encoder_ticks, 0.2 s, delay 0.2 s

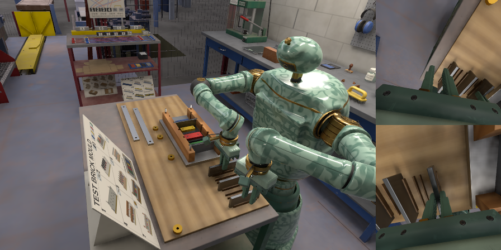R joints 103 4 -91 97 -124 108 59, 423 52 913, 0 0 -100, 0 -100 0, 10. L joints 118 57 -96 110 -118 116 30, 477 277 994, 0 0 -100, 27 -96 -1, 19. Torso joints 245. Base. Camera 870 644 1564, -36 -76 -54, -92 39 5
3214,2099,1013,3156,634,3279,2714,10,3395,2696,956,3299,709,3371,2390,19,245,0,0,2048

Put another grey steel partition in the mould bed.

3244,2101,1030,3156,655,3299,2702,7,3394,2695,957,3303,709,3370,2392,19,245,0,0,2048
